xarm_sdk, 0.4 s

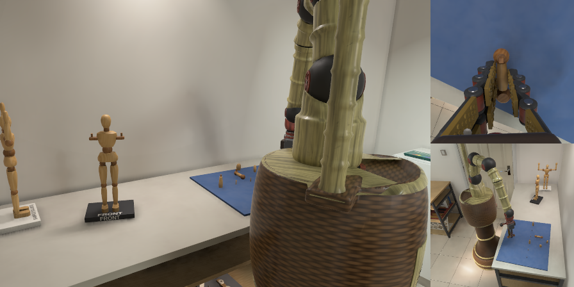R 268 -460 888, 0 -1 -100, 10 -99 1, 15. Base. Camera -144 776 1341, 52 -82 -24, -84 -54 3
arm.set_servo_cartesian([267.6, -460.1, 887.9, 179.6, 0.0, 6.0])
arm.set_gripper_position(99)
base.move(0.0, 0.0, 0.0)

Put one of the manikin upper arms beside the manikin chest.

arm.set_servo_cartesian([329.3, -388.5, 937.2, 179.9, 0.0, 11.2])
arm.set_gripper_position(0)
base.move(-0.1, -0.2, 0.0)
